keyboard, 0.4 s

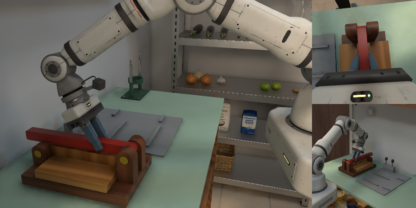R -143 379 675, 44 89 -14, -29 0 -96, 27. Base. Camera 489, 0 37 93, 100 -1 0

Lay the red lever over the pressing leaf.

> z19
